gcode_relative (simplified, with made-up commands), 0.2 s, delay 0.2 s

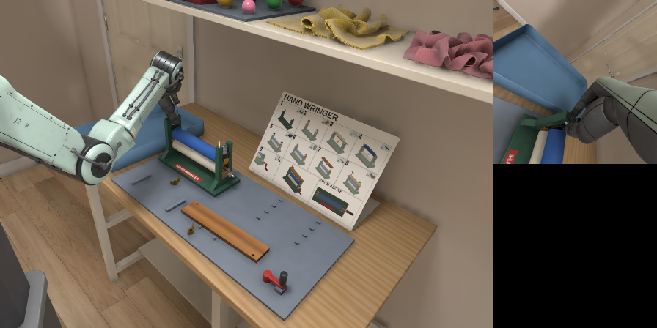R 616 -422 171, 7 -28 -96, 98 18 2, 6, tips 19 39 149, 21 73 151, 8 54 76, -14 52 67. Base. Camera -455 -267 713, 77 -32 -56, -34 -94 6

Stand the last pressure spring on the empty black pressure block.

G91 G1 X0.0 Y0.0 Z0.0 A0.0 B0.0 C0.0 S16.6
M100 (thumb) 0.0 -4.1 0.0
M100 (index) 0.0 5.4 -1.0
M100 (middle) 0.0 -0.1 5.0
M100 (ring) 0.0 -3.0 7.1
